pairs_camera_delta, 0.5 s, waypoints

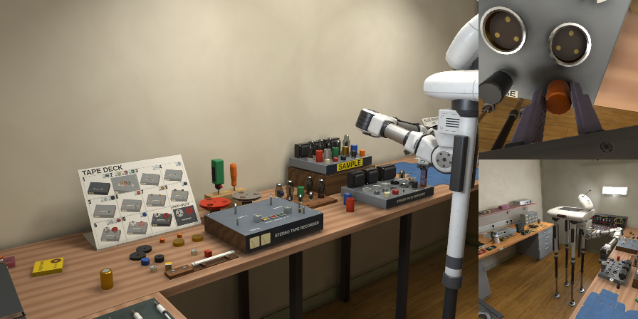R 850 102 1987, 3 98 21, 53 -19 83, 29. Base. Camera 610, -3 -98 -21

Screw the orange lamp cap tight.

rotation rx=+0.2 ry=+5.4 rz=+1.1 grip=-9 | base forward=+0 left=+0 turn_left=+0.0
